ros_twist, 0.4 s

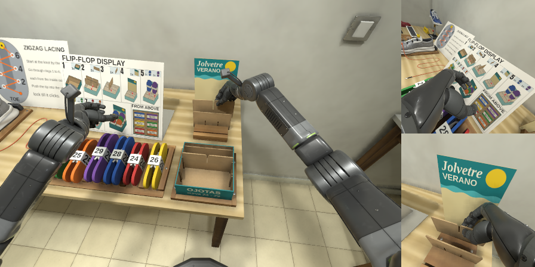R 676 -73 980, 11 49 -86, 99 -12 6, 0, tips 15 39 124, 24 52 125, 7 52 125, -10 40 62, -21 40 56. L 517 292 1062, 69 -44 -57, -53 -85 0, 47, tips 15 -16 124, 24 -78 125, 6 -77 125, -10 -40 66, -21 -39 59. Base. Head 0 48. Camera 73 1 1463, 67 0 -75, 0 -100 0

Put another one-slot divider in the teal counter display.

right_twist: {linear: {x: -0.106, y: 0.013, z: 0.156}, angular: {x: 0.00, y: 0.02, z: -0.01}}
right_gripper: {position: 0.000}
right_thumb: {thumb_x: 0.000, thumb_y: 0.000, thumb_z: 0.000}
right_index: {index_x: 0.000, index_y: 0.000, index_z: 0.000}
right_middle: {middle_x: 0.000, middle_y: 0.000, middle_z: 0.000}
right_ring: {ring_x: 0.000, ring_y: 0.001, ring_z: -0.007}
right_little: {little_x: 0.000, little_y: 0.001, little_z: -0.006}
left_twist: {linear: {x: -0.002, y: 0.000, z: 0.001}, angular: {x: 0.00, y: 0.00, z: 0.00}}
left_gripper: {position: 0.047}
left_thumb: {thumb_x: 0.000, thumb_y: 0.000, thumb_z: 0.000}
left_index: {index_x: 0.000, index_y: 0.000, index_z: 0.000}
left_middle: {middle_x: 0.000, middle_y: 0.000, middle_z: 0.000}
left_ring: {ring_x: 0.000, ring_y: 0.000, ring_z: 0.000}
left_little: {little_x: 0.000, little_y: 0.000, little_z: 0.000}
cmd_vel: {linear: {x: 0.000, y: 0.000}, angular: {z: 0.000}}
head: {pan: 0.00, tilt: 0.00}
